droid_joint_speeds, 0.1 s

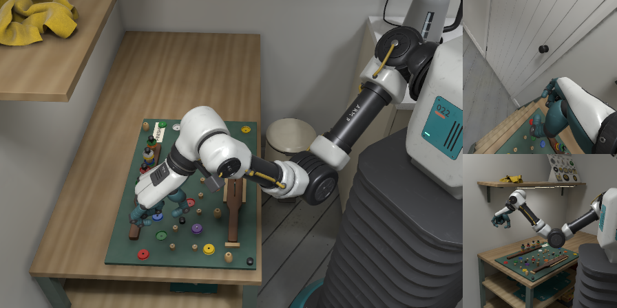R joints 46 -7 90 -13 -100 7, 601 -203 315, 0 1 -100, 99 -17 0, 25, tips 16 19 107, 16 74 107, 6 44 75, -9 40 66, -21 39 60. Torso joints 441. Base. Camera 769 324 1048, -37 -60 -71, -85 53 0

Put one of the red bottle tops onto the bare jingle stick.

[-0.32, 0.18, -0.17, -0.03, 0.47, 0.35, 0.75, 0.000, 0.000, 0.000, 0.000, 0.000, 0.000, 0.000, 0.000, 0.000, 0.000, 0.000, 0.000, 0.000, 0.000, 0.000, 0.000, 0.000, 0.000, 0.00]
